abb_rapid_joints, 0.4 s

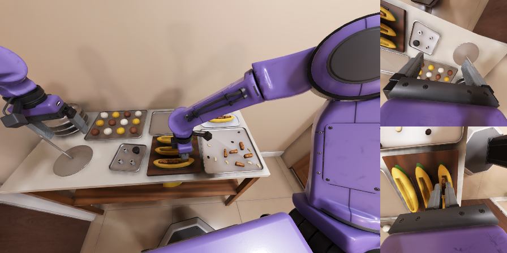R joints 145 9 40 116 -24 -56 -13, 403 -54 101, 0 0 -100, -100 5 0, 13. L joints 168 16 0 98 7 -84 27, 480 321 265, 0 0 -100, 0 100 0, 94. Torso joints 677. Base. Camera 127 -16 591, 65 -15 -74, -22 -98 0
T_ROB_R: MoveAbsJ [145.3,8.9,39.8,115.6,-23.8,-55.7,-12.9], vmax, fine, tool0;
T_ROB_R: g_MoveTo 13.1;
T_ROB_L: MoveAbsJ [168.4,16.4,0.5,98.3,6.9,-83.7,27.1], vmax, fine, tool0;
T_ROB_L: g_MoveTo 94.0;
Set_torso [676.5];
Set_base [0.0,0.0,0.0];

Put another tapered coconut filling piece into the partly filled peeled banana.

T_ROB_R: MoveAbsJ [144.8,8.0,40.5,115.9,-24.4,-54.4,-12.2], vmax, fine, tool0;
T_ROB_R: g_MoveTo 12.1;
T_ROB_L: MoveAbsJ [168.5,16.5,0.4,98.3,6.9,-83.7,27.1], vmax, fine, tool0;
Set_base [-0.1,0.0,0.0];
